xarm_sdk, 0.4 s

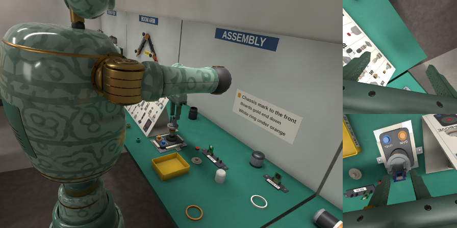R 462 -54 159, 0 0 -100, 27 96 0, 40. L 401 400 180, 0 1 -100, -42 91 1, 110. Base. Camera -241 -685 623, 66 61 -44, 71 -70 8
right.set_servo_cartesian([462.1, -53.8, 158.8, -180.0, -0.1, 164.2])
right.set_gripper_position(310)
left.set_servo_cartesian([400.9, 400.3, 180.2, 179.7, 0.1, -155.4])
left.set_gripper_position(850)
base.move(0.0, 0.0, 0.0)

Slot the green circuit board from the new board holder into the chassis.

right.set_servo_cartesian([464.1, -61.8, 194.8, -180.0, -0.2, 164.2])
left.set_servo_cartesian([400.7, 400.3, 180.4, 179.7, 0.1, -155.4])
base.move(0.0, -0.1, 0.0)
